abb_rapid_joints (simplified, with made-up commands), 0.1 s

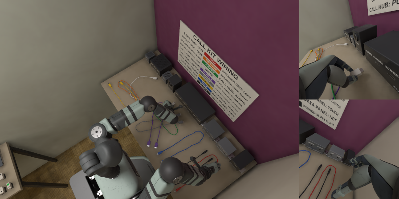R joints 144 -14 -15 129 -17 23 26, 483 -215 208, 8 20 -98, 94 -34 0, 81, tips 13 -10 103, 18 89 104, 3 90 105, -11 90 102. L joints 96 3 29 77 67 13 95, 569 265 51, 50 5 -86, 9 -100 -1, 5, tips 13 -26 104, 14 -50 106, 5 -38 53, -9 -36 47. Torso joints 811. Base. Camera 222 -199 1411, 16 39 -91, 84 -54 -9
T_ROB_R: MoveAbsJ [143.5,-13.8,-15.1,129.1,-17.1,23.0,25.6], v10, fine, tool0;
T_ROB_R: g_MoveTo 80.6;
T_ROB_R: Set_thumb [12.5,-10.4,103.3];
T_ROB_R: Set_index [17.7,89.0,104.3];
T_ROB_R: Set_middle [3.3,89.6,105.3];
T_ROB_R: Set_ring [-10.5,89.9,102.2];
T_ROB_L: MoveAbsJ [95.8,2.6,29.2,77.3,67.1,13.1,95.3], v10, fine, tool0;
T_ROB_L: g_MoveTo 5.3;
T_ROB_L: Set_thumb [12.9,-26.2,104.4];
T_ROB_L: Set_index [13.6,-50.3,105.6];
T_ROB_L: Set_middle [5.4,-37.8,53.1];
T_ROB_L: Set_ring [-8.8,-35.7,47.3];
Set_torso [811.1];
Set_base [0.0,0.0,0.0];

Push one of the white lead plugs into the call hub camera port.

T_ROB_R: Set_thumb [12.5,-10.3,103.3];
T_ROB_L: MoveAbsJ [94.1,1.0,28.7,70.9,66.5,11.4,93.4], v300, fine, tool0;
T_ROB_L: g_MoveTo 0.0;
T_ROB_L: Set_thumb [16.9,-54.0,92.4];
T_ROB_L: Set_index [18.0,-23.9,92.3];
T_ROB_L: Set_middle [5.4,-37.8,53.0];
T_ROB_L: Set_ring [-8.8,-35.3,48.0];
Set_base [-0.2,0.3,0.0];
